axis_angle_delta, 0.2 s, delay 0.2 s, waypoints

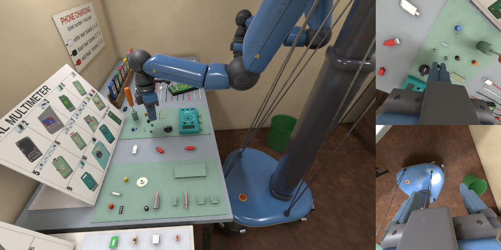R 266 -250 98, 0 0 -100, 0 -100 0, 94. L 512 268 64, 1 0 -100, 73 -69 0, 6. Base. Camera 153 751 509, 30 -70 -65, -93 -36 -4

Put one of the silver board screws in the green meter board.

right position: 0.0 0.0 0.0
left position: 0.0 -5.3 0.7; rotation: -0.70 0.67 0.24 0.3; gripper: 0.5
base: 0.0 0.0 0.0
